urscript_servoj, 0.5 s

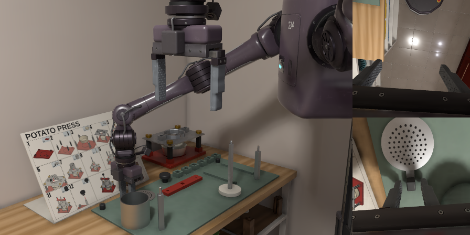R joints 59 19 -75 33 -66 -18 48, 578 -233 31, -1 0 -100, -75 66 0, 35. L joints 167 51 -143 123 -82 41 -165, 378 279 482, 0 0 -100, -78 62 0, 110. Torso joints 926. Base. Camera 377 899 615, 3 -97 -26, -100 -3 -1
servoj([1.0218, 0.3273, -1.3120, 0.5740, -1.1552, -0.3198, 0.8341]) # right
rq_move(174) # right
servoj([2.9182, 0.8929, -2.5015, 2.1504, -1.4271, 0.7205, -2.8788]) # left
rq_move(0) # left
set_torso([0.926])
set_base([0.000, 0.000, 0.0000])

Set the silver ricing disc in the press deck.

servoj([1.0197, 0.2945, -1.3196, 0.5089, -1.1314, -0.3036, 0.8015]) # right
rq_move(255) # right
set_base([0.000, 0.000, -0.0003])
